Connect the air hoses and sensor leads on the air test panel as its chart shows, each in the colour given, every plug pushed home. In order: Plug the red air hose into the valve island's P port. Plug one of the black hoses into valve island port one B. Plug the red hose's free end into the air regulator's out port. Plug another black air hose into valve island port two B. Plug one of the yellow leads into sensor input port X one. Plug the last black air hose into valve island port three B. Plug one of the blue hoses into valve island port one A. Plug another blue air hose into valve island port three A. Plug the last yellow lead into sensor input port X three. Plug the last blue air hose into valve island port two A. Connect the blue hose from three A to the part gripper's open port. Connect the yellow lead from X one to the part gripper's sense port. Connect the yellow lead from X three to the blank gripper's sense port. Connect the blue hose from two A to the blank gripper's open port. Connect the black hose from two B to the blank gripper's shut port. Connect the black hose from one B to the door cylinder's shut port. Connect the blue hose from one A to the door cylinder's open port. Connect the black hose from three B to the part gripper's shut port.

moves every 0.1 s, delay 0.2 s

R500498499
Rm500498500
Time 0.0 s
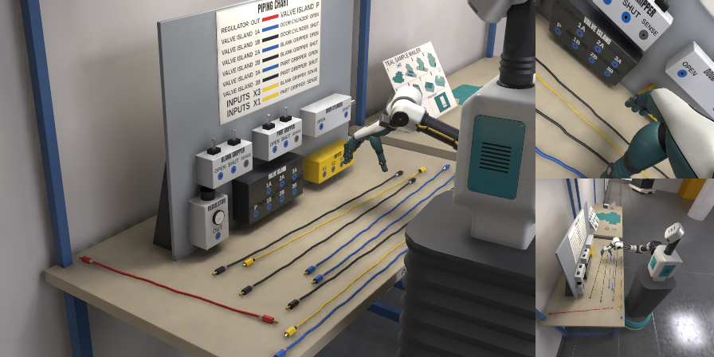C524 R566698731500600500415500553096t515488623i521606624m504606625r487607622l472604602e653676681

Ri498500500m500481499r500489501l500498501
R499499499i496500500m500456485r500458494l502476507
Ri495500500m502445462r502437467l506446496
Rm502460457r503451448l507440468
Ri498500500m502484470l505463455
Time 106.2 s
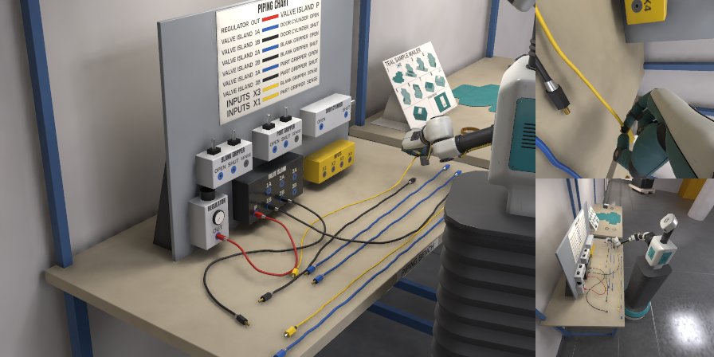C524 R620723808536572559414500551002t518534606i519558607m506545562r490543555l478542550e682660720

R471492477498479500500t501513494i502487493
R469495476498479500500t501511494i502489494
R468497475499479500500t501513493i501488492
R468498475499479500500t503514492i499487491
R468498475499479500500t502510495i501490494
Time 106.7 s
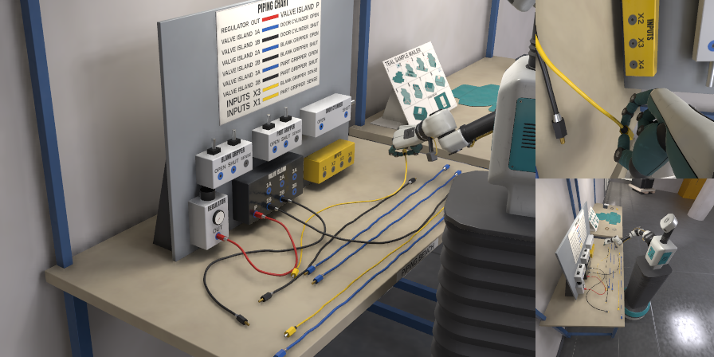C524 R606718798514574566402502519002t517534606i521558607m506545562r490543555l478542550e685646726

R469498476498479500500t501508496i502492496
R468498475498478500500t501510495i502491495
R468498475499479500500t501512494i503489494
R468499475499479500500t501514493i502487492
R469499475499479499500t501515492i501485491
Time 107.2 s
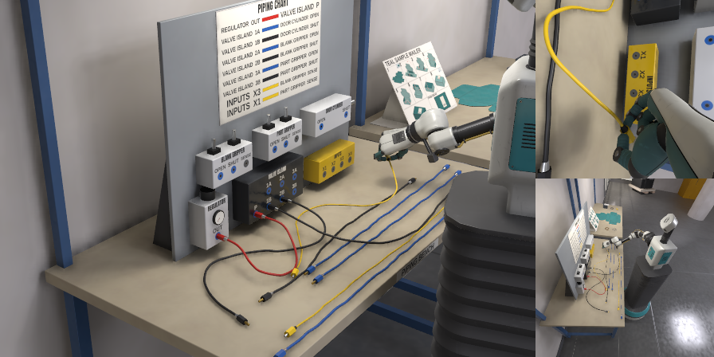C524 R590718786491575565401502484002t518534606i519558607m506545562r490543555l478542550e684652724

R468498475499478499500t502517490i499484489
R469498475499478499500t503518490i500483489
R468499475498478500500
R469501475498478500500
R470503476498479500500
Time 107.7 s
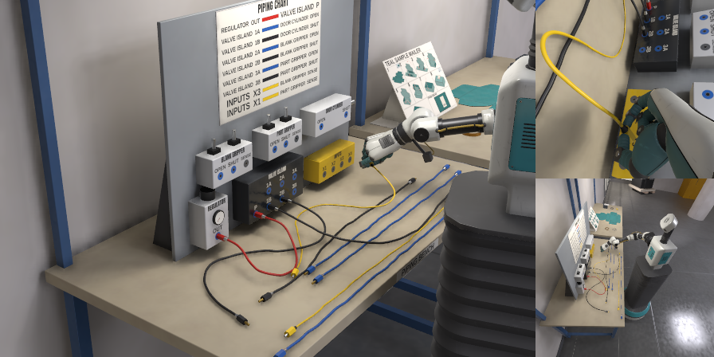C524 R574719775470576558412502452002t517535606i519558608m506545562r490543555l478542550e677659723

R472507479499480500500
R473510484499482500500
R475513492499485500500
R476513499499489500500
R478512506499493500500t503514493i502487492
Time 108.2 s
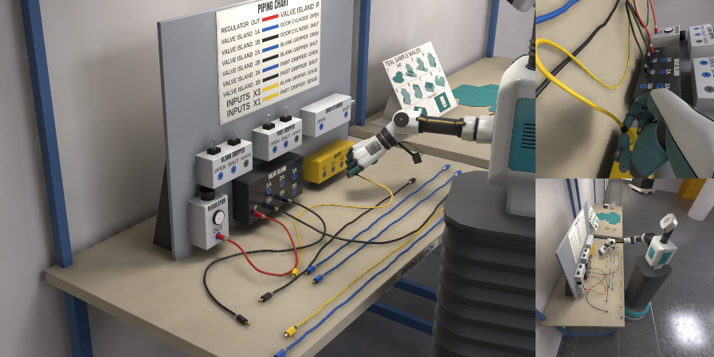C524 R560722765454577543432501426002t517535606i519558608m506545562r490543555l478542550e664669720

R479510509500496500500t502509496i501491495m500500499l500501500
R482506510i502490494
R485504509t501507497i502492496m500500501
R489502507t501508496m500500501
R493501504
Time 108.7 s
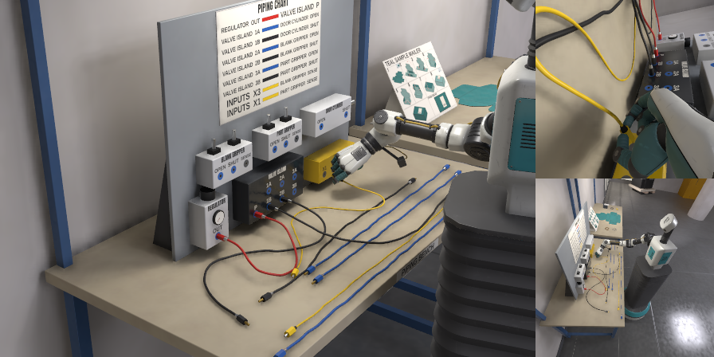C524 R549728768449577538440500420002t518534606i519558608m506545561r490543555l478542550e645675717

Rl500499500
hold
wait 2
R500497500500500499500
R499496501499499499500
R498494502498499498500
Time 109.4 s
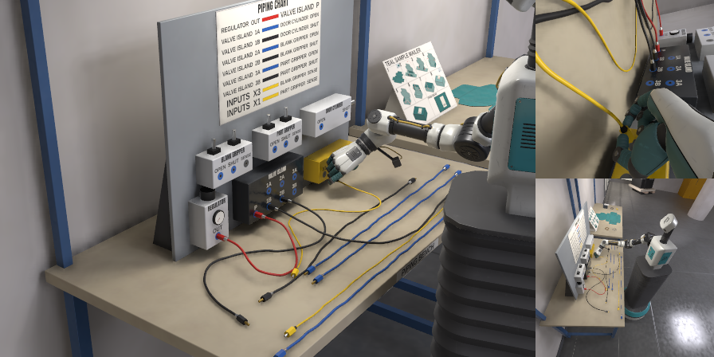C524 R547729770450577538439500420002t518534606i520558608m506545562r490543555l478542550e638675717

R498495502
R498496501
R498498501
R497497501
R497497501
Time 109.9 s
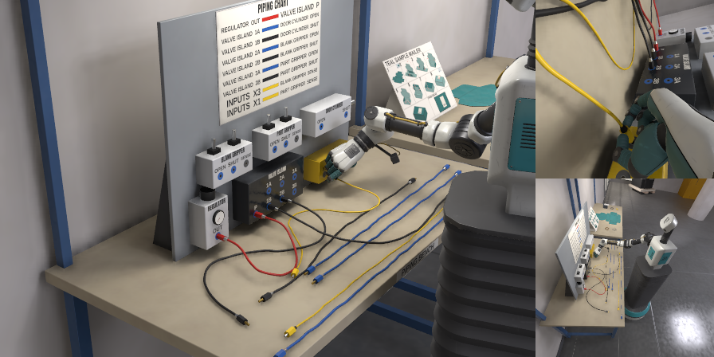C524 R546728771451579536440500420002t518534606i520558608m506545562r490543555l478542550e635673717

R497498501
R498498501
Ri501491495
Rt500511495i501489494
Rt501513493i502488492
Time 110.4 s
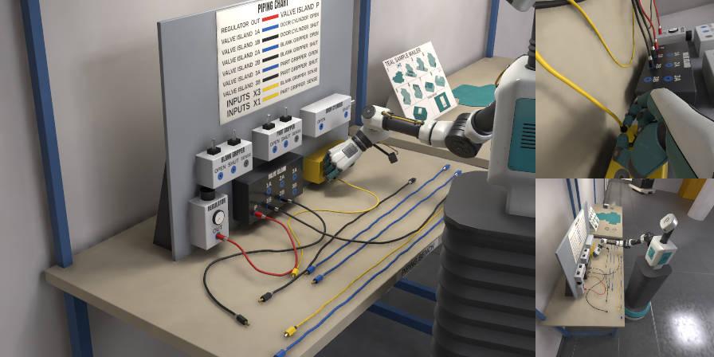C524 R545728772451579536440500420002t519534606i520558608m506545562r490543555l478542550e632672717

Rt501515492i502486491
R500497500502500503500t501514493
R500497500506500507500t501512494i502488492
R500496501509500511500t501510496i502490494
R500496501510500513500t501508496i502491494
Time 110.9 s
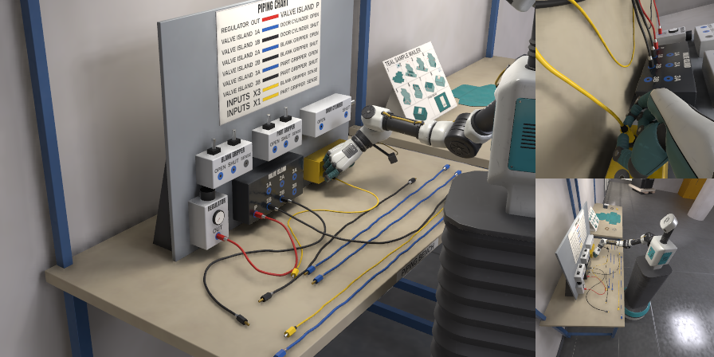C524 R545728772450579537440500420002t518534606i519558608m506545562r490543555l478542550e633672717

R501495501510500513500t500507497i501492495
R500495500510500513500
Rt499506497i501492496
R499495501500500500500
R499495501496500494500t499506497i502493496
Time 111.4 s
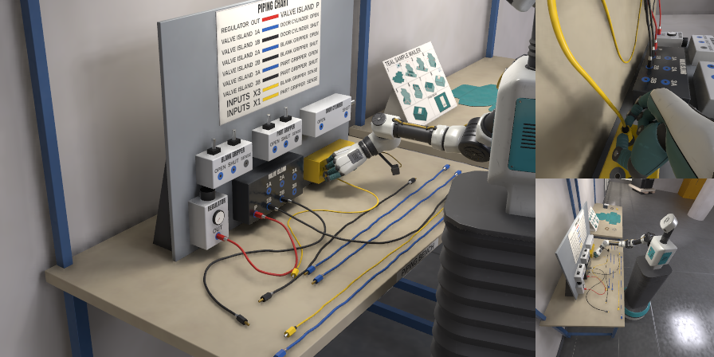C524 R544727773437562547441500420003t519534606i518559607m506545562r490543555l478542550e642675716

hold
hold
hold
hold
R500498499500499500500t500512494i501488493m500499502r500499502l501500501
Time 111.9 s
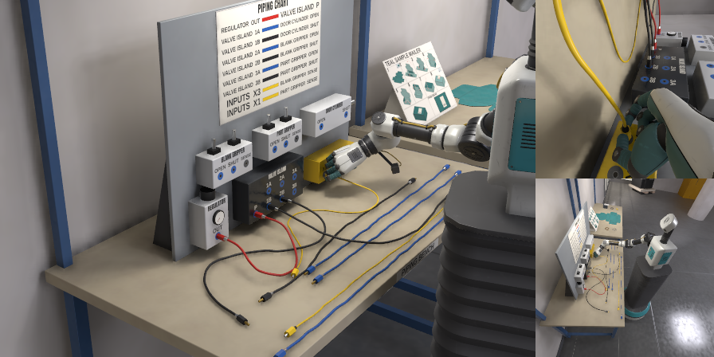C524 R544727773439564545441500419003t519534606i520559607m506545562r490543555l478542550e641675717

R499498500500497500500t501520488i503481487
R499498501500495500500t502524485i505477484m500500501r500500501
R499498501500495500500t502525484i505477483m500501499
R499498501500496500500r500501499
R498498501
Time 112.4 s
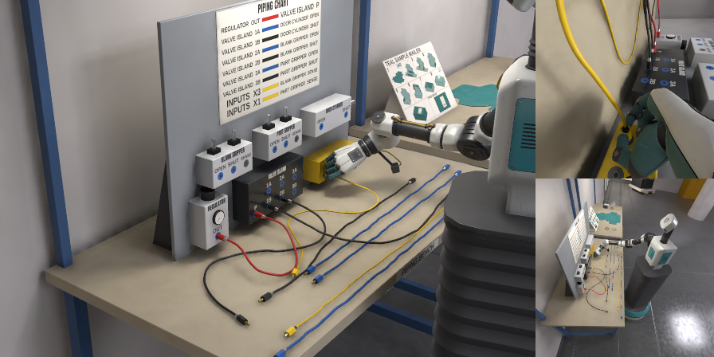C524 R544727773437565543444500417002t519534606i518559607m506544564r490542557l478542551e640674717

R498498500500499500500i505476482
hold
R498498500
hold
hold
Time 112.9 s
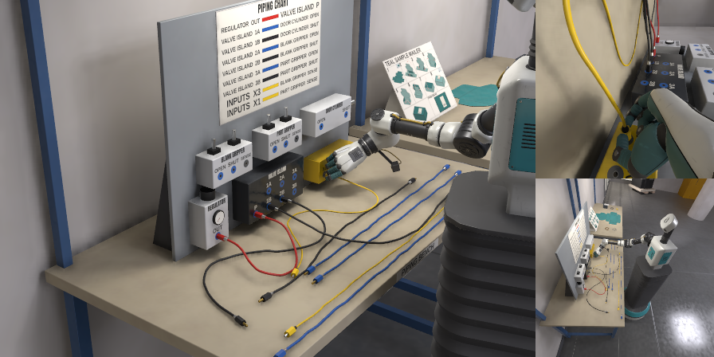C524 R544727773435565541447500415003t519534606i519558608m506545563r490543556l478542551e638673718

hold
hold
hold
hold
R496498501500502500500
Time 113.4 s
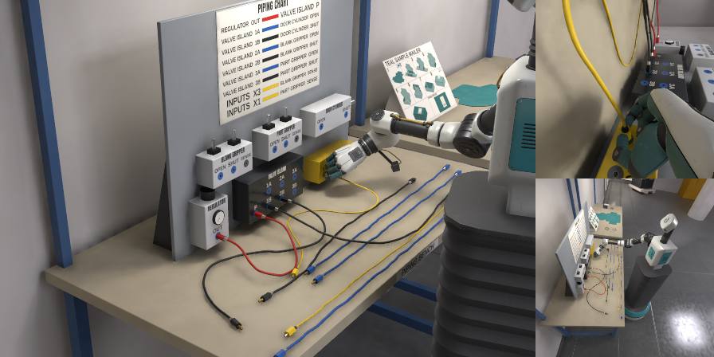C524 R544727773435565541447500415003t519534606i519558608m506545563r490543556l478542551e638673718

R495497501500504500500
R494497502500504500500
R493497503
R492497505
R492497505
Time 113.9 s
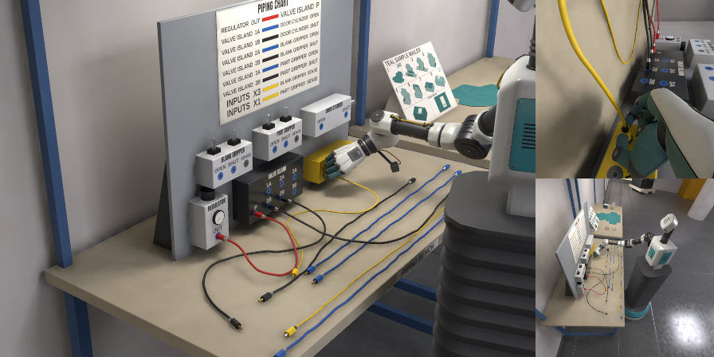C524 R544727773437565543444500417003t519534606i519558608m506545563r490543556l478542551e638674718

R492497506501500500500
hold
R495497504501499500500
hold
R494497505
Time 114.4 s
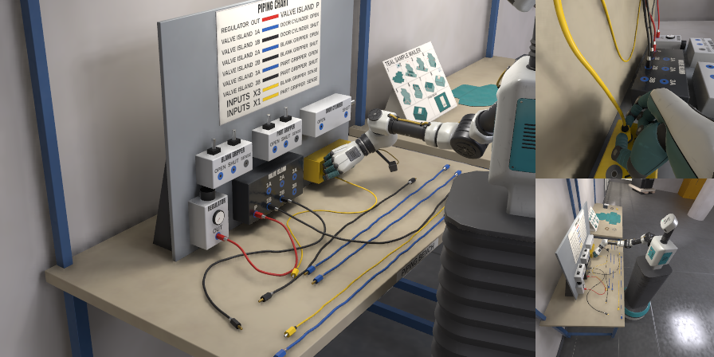C524 R543727774437565542444500417003t520534606i519559607m506545563r490543556l478542551e636673718

hold
hold
hold
R497497503
R499497500
R501497498
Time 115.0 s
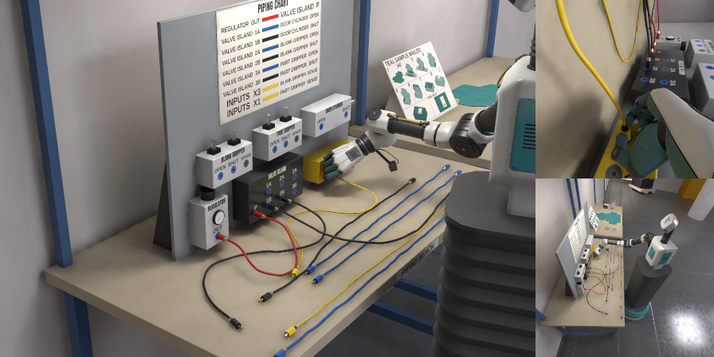C524 R543727774437565542445500416003t520534606i519559607m506545563r490543556l478542551e635673718

R503497496t501525482i505477483l500500499
hold
Rt501524483i505478484m500500499
hold
Rt501525481i505477482
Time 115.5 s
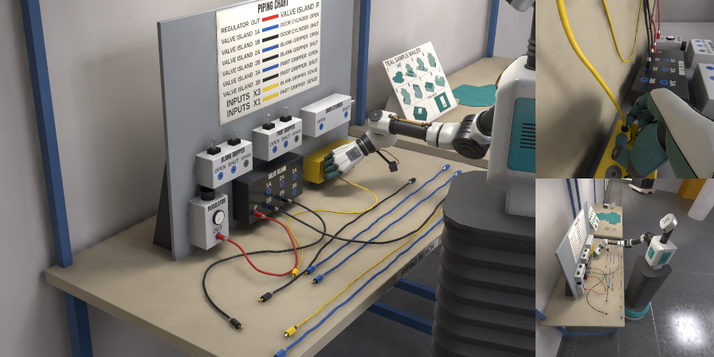C524 R543727774437565542445500417002t520534607i518558608m506545563r490543556l478542551e638673718

hold
R501497498
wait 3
Rt500517490i503484490
Rt500503499i500497499
Rt500498500i500502500
Rt500496501i500504500
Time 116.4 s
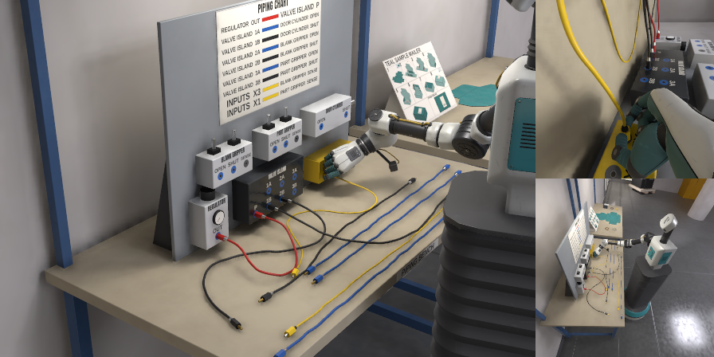C524 R543726774437565542445500417002t520534607i518558608m506545562r490543556l478542550e638673718

Rt500493499i500508499m500499502r500499501l500499501
Rt498494499i499507499m500498506r500500503l501497503
Rt498497499i499504500m500498507r500499504l500499504
Rt498500500m500499507l501499503
R502497498m500500506r500497504l501500505
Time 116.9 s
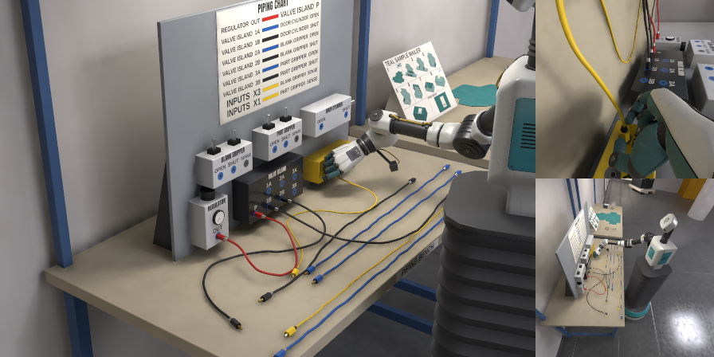C524 R543726773437565542445500417013t519527607i518566608m506544566r490543558l478539553e638673718

R503494497t499501500r500498504
R505490494r500499505l500500503
R507485491r500500502l500500502
R507481486m500500501r500500502
R506477478
